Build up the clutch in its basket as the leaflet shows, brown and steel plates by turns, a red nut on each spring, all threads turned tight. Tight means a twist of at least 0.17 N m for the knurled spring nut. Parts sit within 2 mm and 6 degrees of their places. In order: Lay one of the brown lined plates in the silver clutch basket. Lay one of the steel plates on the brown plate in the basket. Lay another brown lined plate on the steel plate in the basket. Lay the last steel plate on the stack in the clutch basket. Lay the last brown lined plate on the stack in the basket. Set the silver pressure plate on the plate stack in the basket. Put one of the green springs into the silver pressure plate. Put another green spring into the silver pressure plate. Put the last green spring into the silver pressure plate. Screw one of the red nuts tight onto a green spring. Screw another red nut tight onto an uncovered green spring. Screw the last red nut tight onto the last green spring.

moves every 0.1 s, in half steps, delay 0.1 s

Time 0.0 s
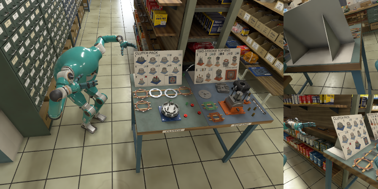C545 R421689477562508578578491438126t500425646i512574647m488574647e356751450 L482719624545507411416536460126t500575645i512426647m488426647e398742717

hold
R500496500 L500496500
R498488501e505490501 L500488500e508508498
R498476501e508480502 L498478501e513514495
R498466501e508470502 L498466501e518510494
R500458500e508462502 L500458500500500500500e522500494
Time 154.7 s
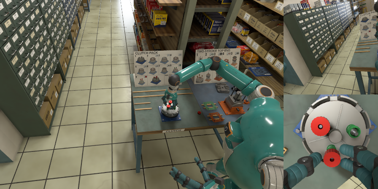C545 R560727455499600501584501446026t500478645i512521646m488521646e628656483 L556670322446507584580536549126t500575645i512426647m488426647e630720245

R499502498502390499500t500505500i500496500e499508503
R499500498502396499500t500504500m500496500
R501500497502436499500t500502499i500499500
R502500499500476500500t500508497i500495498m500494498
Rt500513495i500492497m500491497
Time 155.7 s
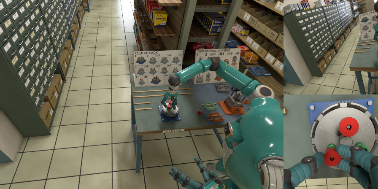C545 R560727454498600501600502501015t500483645i512516645m488516646e628658484 L556670322446507584580536549126t500575645i512426647m488426647e630720245

R502500503498612501500t500508497e502490499
R502500503498612501500t500509497i500496499
R502500503499612503500m500494498
R504500502498610501500e503486498
R504500502498610501500t500508497m500494498
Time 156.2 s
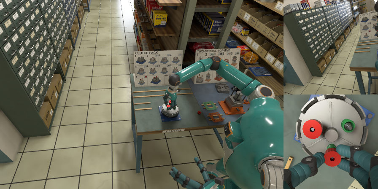C545 R560727455498600500552501415015t500484645i512516646m488516646e629656483 L556670322446507584580536549126t500575645i512426647m488426647e630720245

R504500502498610501500
R505500501498610501500t500506498m500494498e502488499
R504500500498610501500m500495498
R504500500501610502500t500505498i500497499
R504500500499610503500e500484496
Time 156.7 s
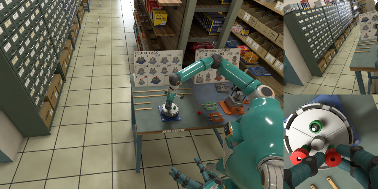C545 R561727455498600500455499411015t500484645i512516646m488517646e629652483 L555670322446507584580536549126t500575645i512426647m488426647e630720245

R502500499498612501500
R502500499498612501500i500496499m500493498
R502500499499610503500t500505498e499484494
R502500499499610503500i500495499
R502500499498610501500
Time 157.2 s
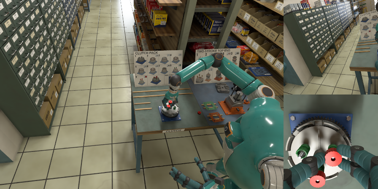C545 R561727454497600501400497493015t500485645i512516646m488517646e629649481 L556670322446507584580536549126t500575645i512426647m488426647e630720245

R500500500498610501500e497484490
R500500500498612501500
R500500500499612503500
R500500500499610503500e496482486
R500500500498610501500i500496498m500495498
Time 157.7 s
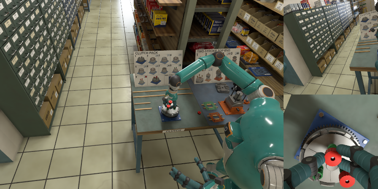C545 R561727454497600501443498582015t500484645i512516646m488516646e628645479 L556670322446507584580536549126t500575645i512426647m488426647e630720245

R501500502498610501500t500504499i500497499
R501500502498610501500e495484487
R501500502498610501500t500505498
R499500503500610500500
R499500503501604502500t500505498m500498499e495482484
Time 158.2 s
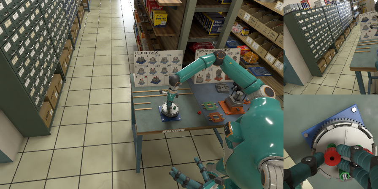C545 R560727454498600501540500592015t500483645i512516646m488515646e627641476 L555670322446507584580536549126t500575645i512426647m488426647e630720245

R501500502501562502500t500502500i500499500m500499500
R501500502500512500500t500499500i500501500m500501500
R502500499499456498500t500498500i500503500m500503500
R502500499502412499500t500497500i500504500m500504500e504512511
R503500501502392499500
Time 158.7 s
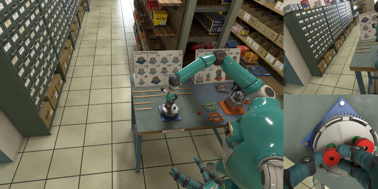C545 R561727454499600501553500585019t500481645i512517646m488517646e626640474 L556670322446507584580536549126t500575645i512426647m488426647e630720245

R502500499501390497500e505512513
R502502499501390497500t500499500
R502498499502390499500m500501501
R503496501502390499500t500499500e507512512
R504502502501390497500i500501501m500501501
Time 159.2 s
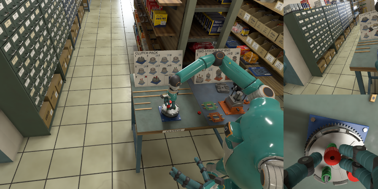C545 R561727454498600501455498589024t500479646i512520646m488520646e628644478 L556670322446507584580536549126t500575645i512426647m488426647e630720245

R501502502501390497500m500501500e503514510
R501502502501392497500
R501498502502390499500
R501500502502390499500e504510507
R499500503501390497500
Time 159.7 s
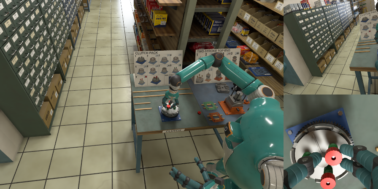C545 R562727454497600501400497508026t500478646i512521647m488521646e629648481 L556670322446507584580536549126t500575645i512426647m488426647e630720245

R498500501501390497500
R499502503501392497500e501512506
R498500504502390499500
R497500502502390499500
R498500501502390499500e499510503
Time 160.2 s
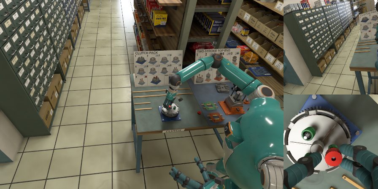C545 R561727455497600500441499419026t500478646i512521647m488521646e629651483 L556670322446507584580536549126t500575645i512426647m488426647e630720245

R497500499502390499500
R497500499502390499500t500499500
R497502499501390497500e496510500
R497500499502390496500
R497498499502390499500
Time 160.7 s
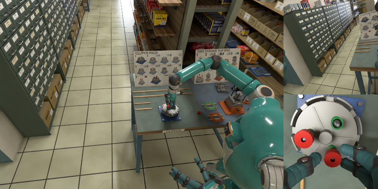C545 R561727455498600500538501408026t500478645i512521647m488521646e629655483 L556670322446507584580536549126t500575645i512426647m488426647e630720245

R499500498502390499500e500508500
R499500498502390499500
R498500497502390499500t500504500i500495499m500496500
R501504497501390497500t500505500m500495500e498508501
R499500498502398499500t500501500i500498500m500499500
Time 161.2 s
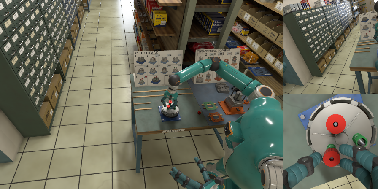C545 R560727455498600500599502485023t500479645i512519647m488519646e629657483 L556670322446507584580536549126t500575645i512426647m488426647e630720245

R499498498502434499500t500507498i500494499m500495499
Rt500512495i500490497m500491497
Rt500511496i500491497
Rt500508497i500494498m500494498
R500500500500508500500t500506498
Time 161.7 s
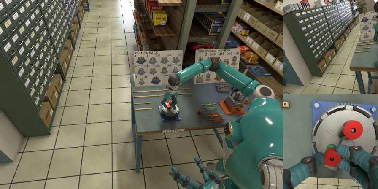C545 R560727454499600501597501524016t500483645i512515646m488516646e628658483 L556670322446507584580536549126t500575645i512426647m488426647e630720245

R501500502498546501500
R501500502499586503500m500495498e503490501
R501500502499606503500i500495499m500496499
R501500502499610503500
R502500503498610501500e501488497
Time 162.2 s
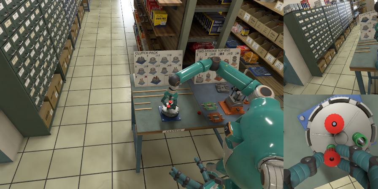C545 R560727455498600501592502461015t500483645i512515646m488516646e628657483 L556670322446507584580536549126t500575645i512426647m488426647e630720245

R502500503498610501500
R503500501499610503500
R503500501499610503500i500497498m500495498e501490497
R503500501498610501500t500505499i500497499
R503500501500612500500i500498499m500496499
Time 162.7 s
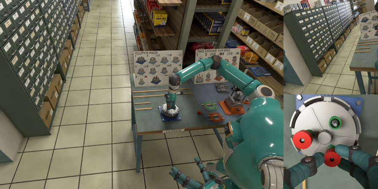C545 R561727455498600501515501401015t500483645i512514646m488517646e629654483 L556670322446507584580536549126t500575645i512426647m488426647e630720245

R503500501500612500500t500504499i500497499e498486497
R503500501499610503500
R503500501499610503500t500502499i500498499m500496499
R503500501499610503500m500497499e500486493
R502500499499612503500t500501500
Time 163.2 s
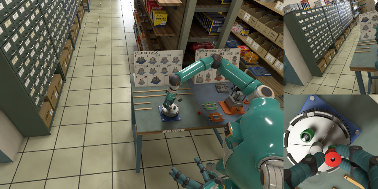C545 R561727455498600501423499436016t500484645i512515646m488518647e629652482 L556670322446507584580536549126t500575645i512426647m488426647e630720245

R502500499499612503500m500495498
R502502499498612501500t500502499e496486493
R500502500498610501500
R500502500498610501500
R500500500498610501500t500503499i500497499m500495498e497484490
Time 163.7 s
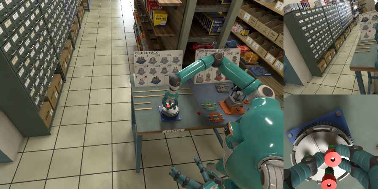C545 R561727454498600501406498533016t500484645i512515646m488517646e628648480 L555670322446507584580536549126t500575645i512426647m488426647e630720245

R500500500501612502500t500505498i500495499m500493498
R502500499501612502500t500506498
R501500502498610501500i500495499m500493498e498484489
R501500502498610501500
R501500502501612502500m500494498
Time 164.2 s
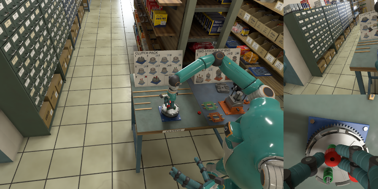C545 R560727454499600500479499598015t500483645i512514646m488516646e627644478 L556670322446507584580536549126t500575645i512426647m488426647e630720245

R503502501501612502500t500505498i500497499m500496499e497482488
R503500501498610501500t500504499i500498499
R501500502498602501500t500503499m500498499
R503500501500562500500t500501500i500499500m500499500
R502500499500512500500t500500499i500501500m500501500e499492494
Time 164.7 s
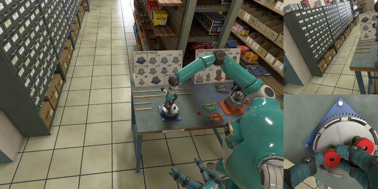C545 R560727454499600501569501572016t500482645i512514646m488516646e626640475 L555670322446507584580536549126t500575645i512426647m488426647e630720245

R503500498500454500500t500499500i500503500m500502500
R503502498501412497500t500498500i500504500m500504500
R503502498501394497500t500497500m500504500
R502500499501390497500i500502500m500502500e504514511
R502498499502390499500t500499500m500501500
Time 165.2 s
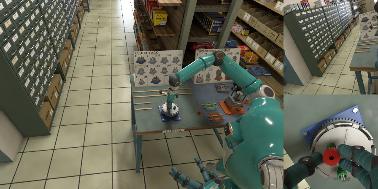C545 R561728454499600501515499599023t500479645i512518646m488520646e627642476 L556670322446507584580536549126t500575645i512426647m488426647e630720245

R502500499500390500500
R503502501499390498500e503514510
R501500502501390497500
R500498500501390497500
R503502501501390497500
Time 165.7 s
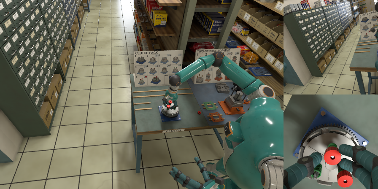C545 R561727454498600501423498564024t500478645i512520646m488520646e628646479 L556670322446507584580536549126t500575645i512426647m488426647e630720245

R501500502502390499500e502510508
R501500502501390497500
R499500503501390497500
R499500503501392497500e501510506
R499500503501390497500
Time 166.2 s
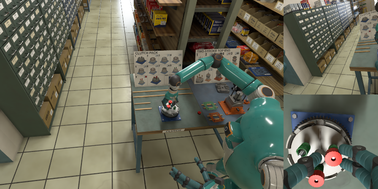C545 R561727454499600501405499468024t500478645i512519646m488520646e629650481 L556670322446507584580536549126t500575645i512426647m488426647e630720245

R499500503501390497500
R497498502500390500500e502510503
R498500501500390500500
R497500499501390497500
R498504501502390496500i500501500e497510502
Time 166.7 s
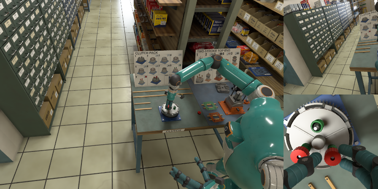C545 R561727455498600501478500402024t500478645i512519646m488520646e629653483 L556670322446507584580536549126t500575645i512426647m488426647e630720245

R497500499502390499500i500502500m500501500
R499500498501390497500
R497498499501390497500t500499500e500508500
R497500499501390497500
R498500497502390499500
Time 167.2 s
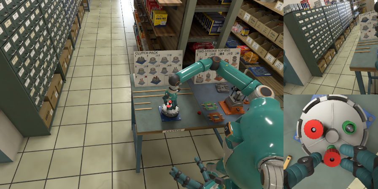C545 R560727455499600501572502431026t500478645i512521646m488521646e628656483 L556670322446507584580536549126t500575645i512426647m488426647e630720245

R501502497501390497500t500504500i500496500m500497500e500508500
R499500498499390498500t500508500i500493500m500493500
R499500498500398500500t500507498i500495499m500495499
R501504497502436499500t500502500i500498500m500498500
Rt500502500i500499500
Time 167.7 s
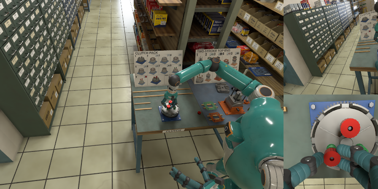C545 R560727454498600501598502520017t500483645i512516646m488516646e628659484 L556670322446507584580536549126t500575645i512426647m488426647e630720245

R500498500500496500500t500512496i500491498m500492498
Rt500522490i500484494m500485494
R500500500t500526486i500480491m500481492
R500500500500508500500t500525487e499492498
R501498502500544500500t500525487m500482492e499488498
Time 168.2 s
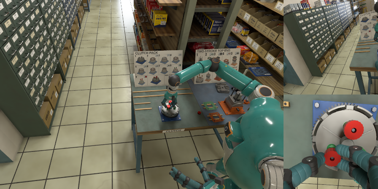C545 R560728454498600501597501523013t500485645i512514646m488515646e628659484 L555670322446507584580536549126t500575645i512426647m488426647e630720245

R501498502498584501500i500481492
R501498502499604503500
R502498503499608503500e502488499
R504498502499608503500
R504498502498608501500
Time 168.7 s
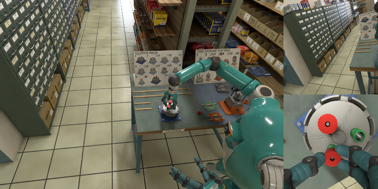C545 R560727455498600501584502445013t500485645i512514646m488515646e628657483 L556670322446507584580536549126t500575645i512426647m488426647e630720245

R504500502498608501500e502488499
R504500502499608503500
R504498502499608503500
R504498502498608501500e502488496
R504498500498608501500
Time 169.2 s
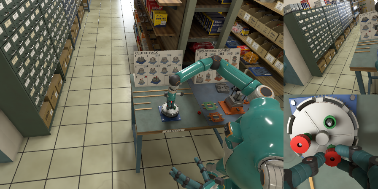C545 R561728455498600500499500400012t500485645i512514646m488515646e629655483 L556670322446507584580536549126t500575645i512426647m488426647e630720245

R504498500501608502500
R504500500501608502500e500486496
R504500500498608501500
R503498498498608501500
R503498498498610501500e499484494
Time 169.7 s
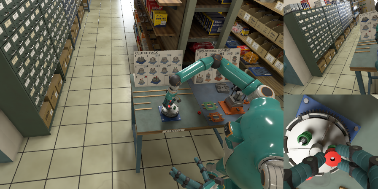C545 R561728455498600501415499447012t500485645i512515646m488515646e629651482 L555670322446507584580536549126t500575645i512426647m488426647e630720245

R503500498499608503500
R502500499501604502500
R502498499500586500500e498486492
R502498499498568501500
R502500499498558501500
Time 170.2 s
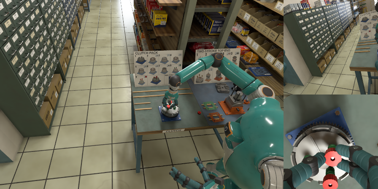C545 R561728454498600501406498533012t500485645i512515646m488515646e628648480 L555670322446507584580536549126t500575645i512426647m488426647e630720245

R503498501500556500500
R502498499500556500500
R502500499500556500500e498488492
R501500502500556500500
R501498502500556500500
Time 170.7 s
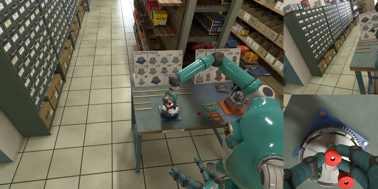C545 R561728454498600501435498576012t500485645i512515646m488515646e628646479 L556670322446507584580536549126t500575645i512426647m488426647e630720245

R501498502501556502500
R501500502501556502500
R501498502500558500500e498488492
R501498502500556500500
R501498502500542500500
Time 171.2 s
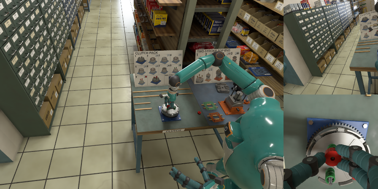C545 R561728454498600501482499598012t500485645i512515646m488515646e627644478 L555670322446507584580536549126t500575645i512426647m488426647e630720245

R501498502500526500500
R503500501500520500500
R503500501500520500500
R504500502500520500500
R504500502500520500500
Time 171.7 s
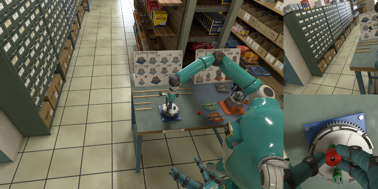C545 R560728454498600501506499600012t500485645i512514646m488515646e627643477 L555670322446507584580536549126t500575645i512426647m488426647e630720245

R503500501500520500500
R500500500500500500500
hold
hold
R503500501500500500500
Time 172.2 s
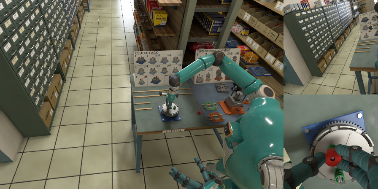C545 R560728454498600501510499599012t500485645i512514646m488515646e627643477 L556670322446507584580536549126t500575645i512426647m488426647e630720245

hold
Rt500521490i500482492m500483493
Rt500510496i500492497m500492497
Rt500499500i500501500m500501500
Rt500498500i500502500m500502500
Rt500498500i500503500m500503500
Rt500497500i500503500m500503500
R500500500t500495500i500505500m500505500
Ri500505500m500503500
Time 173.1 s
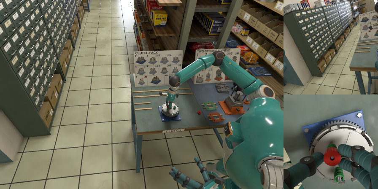C545 R561728454498600501510499599021t500481645i512519647m488519646e627643477 L556670322446507584580536549126t500575645i512426647m488426647e630720245

hold
Ri500501500m500502501
Rt500501500i500498500m500500501
R510484501500494500500t500509500i500490500m500492501
R523462503500486500500t500502500i500498500m500499500
R547458505500464500500t500499500i500501500
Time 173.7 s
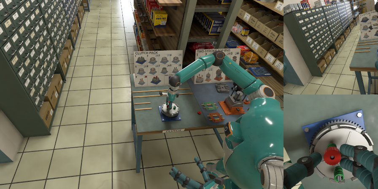C545 R561727454498600501509499600023t500480645i512520647m488520647e628643477 L555670322446507584580536549126t500575645i512426647m488426647e630720245

R574474508499440498500t500495500i500505500m500505500
R589492511499426498500t500495500i500505500m500505500e568486546
R591498510499424498500t500496500m500504500e568490541
R593502509499424498500m500503500e572496541
R594504510500424496500
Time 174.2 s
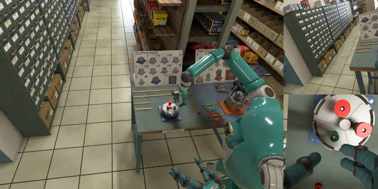C545 R580721456498600500457499590029t500476645i512523647m488522647e644638488 L556670322446507584580536549126t500575645i512426647m488426647e630720245

R594502510500422496500
R593502509499422498500
R593504509499424498500
R593504509501424497500
R588514509501422497500e575512517
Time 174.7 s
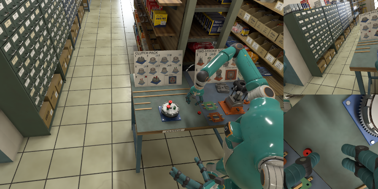C545 R606722458498600499408499539031t500475645i512524647m488524647e665640498 L556670322446507584580536549126t500575645i512426647m488426647e630720245

R584530509501422497500e567514512
R563552505499424498500
R539572503499426498500
R517574502501438497500
R504558500500456500500
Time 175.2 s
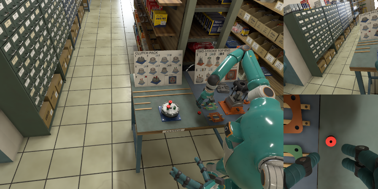C545 R625733460499600500405499469031t500475645i512524647m488524647e679645501 L556670322446507584580536549126t500575645i512426647m488426647e630720245

R500534500500476500500
R500514500
R500502500
hold
hold
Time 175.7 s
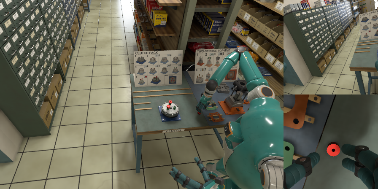C545 R625741460500600500413500450031t500475645i512524647m488524647e676648502 L556670322446507584580536549126t500575645i512426647m488426647e630720245

hold
R496522500
R492544502501500502500t500504500i500495500m500496500
R494544501m500495500
R497530499t500504500i500495500m500495500e481506499
R500516500t500504500i500495500m500495500
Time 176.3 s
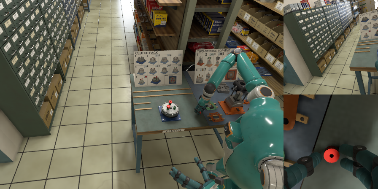C545 R624748460500600500413500450025t500479645i512520647m488520647e672651503 L555670322446507584580536549126t500575645i512426647m488426647e630720245

Rt500504500i500496500m500495500
Rt500500501i500499500m500499500
Rt500503499i500497499m500497499
R500496500500498500500t500506497i500495498m500495498
R500474500500494500500t500508497i500494498m500494498
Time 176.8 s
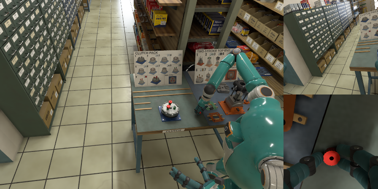C545 R624750460499600501413500450018t500481645i512516647m488517647e670651502 L556670322446507584580536549126t500575645i512426647m488426647e630720245

R500448500500482500500
R500428500500450500500t500507498i500494498m500493498
R498418501499420498500
R488414500499406498500
R474420499499402498500
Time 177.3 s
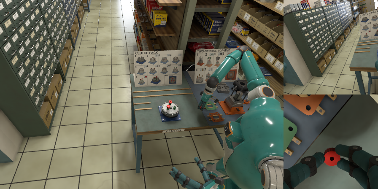C545 R624733460499600500443499418015t500483645i512514646m488516646e678646502 L556670322446507584580536549126t500575645i512426647m488426647e630720245

R453434495499400498500e472474488
R433454493501400497500e445478488
R419474492502402499500e426484485
R413490493499402498500e418496483
R410496492497402499500e419500480
